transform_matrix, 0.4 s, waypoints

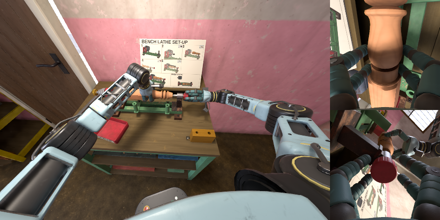R 556 -285 147, 33 94 -1, -58 21 79, 43, tips 19 -30 131, 19 30 131, -19 30 131, -19 -29 131. L 627 -82 152, 42 -21 -88, -83 30 -47, 46, tips 19 31 131, 19 -31 131, -19 -28 131, -19 29 130. Base. Head -16 49. Camera 129 -27 587, 62 -18 -76, -28 -96 0
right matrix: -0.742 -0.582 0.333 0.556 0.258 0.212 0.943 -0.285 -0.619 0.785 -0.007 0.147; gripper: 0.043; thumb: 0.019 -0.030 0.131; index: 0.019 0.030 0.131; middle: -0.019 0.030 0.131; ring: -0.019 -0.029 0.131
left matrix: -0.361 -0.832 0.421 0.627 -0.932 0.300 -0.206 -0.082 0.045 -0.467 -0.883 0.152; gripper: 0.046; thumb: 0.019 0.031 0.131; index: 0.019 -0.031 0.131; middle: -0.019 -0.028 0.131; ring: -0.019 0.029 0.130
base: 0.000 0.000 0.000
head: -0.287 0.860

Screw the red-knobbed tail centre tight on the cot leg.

right matrix: 0.159 -0.927 0.340 0.556 -0.066 0.333 0.941 -0.285 -0.985 -0.172 -0.008 0.148; gripper: 0.044; middle: -0.019 0.031 0.131; ring: -0.019 -0.030 0.131
left matrix: -0.358 -0.832 0.423 0.628 -0.933 0.300 -0.200 -0.078 0.039 -0.466 -0.884 0.153; gripper: 0.031; thumb: 0.019 0.009 0.125; index: 0.021 0.006 0.116; middle: -0.017 0.006 0.117; ring: -0.017 -0.005 0.116
